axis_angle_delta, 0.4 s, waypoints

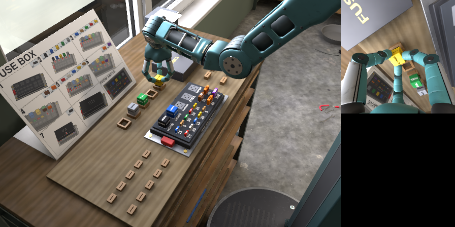R 538 -165 59, 0 1 -100, -34 94 0, 25, tips 0 -23 151, 15 9 150, -19 11 151. Base. Camera 192 638 756, 25 -66 -71, -94 -35 -1

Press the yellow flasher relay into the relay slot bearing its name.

position: -3.1 2.7 3.1; rotation: -0.36 -0.93 -0.01 0.9; gripper: 1.0; thumb: 0.0 1.6 -0.7; index: -1.6 -0.9 -0.9; middle: 2.0 -1.1 -1.1
base: 0.0 0.0 0.0
